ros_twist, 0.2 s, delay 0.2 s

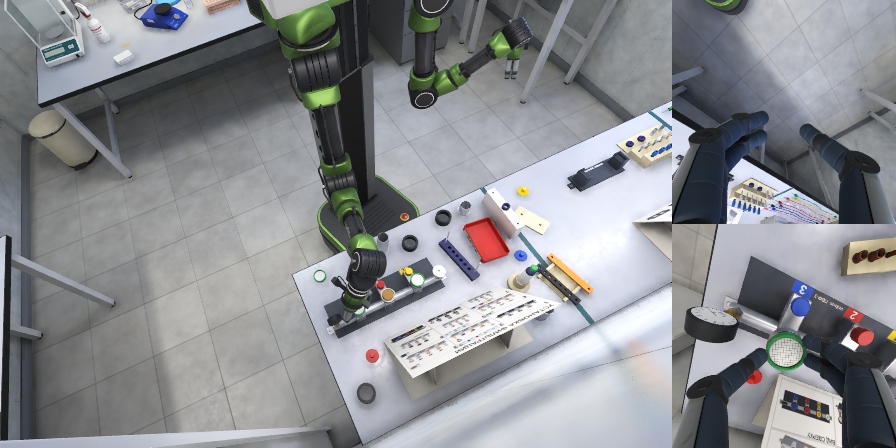R 502 -496 109, -1 1 -100, -22 98 1, 37, tips 0 -26 145, 12 28 146, -12 28 146. L 252 552 207, 9 18 -98, -51 86 11, 34, tips 0 26 145, 12 -25 146, -12 -25 146. Base. Camera 771 -664 1218, -42 25 -87, 66 75 -10

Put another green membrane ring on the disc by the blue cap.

right_twist: {linear: {x: -0.002, y: -0.002, z: 0.005}, angular: {x: 0.00, y: 0.00, z: 0.00}}
right_gripper: {position: 0.041}
right_thumb: {thumb_x: 0.000, thumb_y: -0.054, thumb_z: 0.009}
right_index: {index_x: 0.000, index_y: 0.049, index_z: 0.009}
right_middle: {middle_x: 0.000, middle_y: 0.044, middle_z: 0.009}
left_twist: {linear: {x: 0.000, y: 0.000, z: 0.000}, angular: {x: 0.00, y: 0.00, z: 0.00}}
left_gripper: {position: 0.034}
left_thumb: {thumb_x: 0.000, thumb_y: 0.000, thumb_z: 0.000}
left_index: {index_x: 0.000, index_y: 0.000, index_z: 0.000}
left_middle: {middle_x: 0.000, middle_y: 0.000, middle_z: 0.000}
cmd_vel: {linear: {x: 0.000, y: 0.000}, angular: {z: 0.00}}
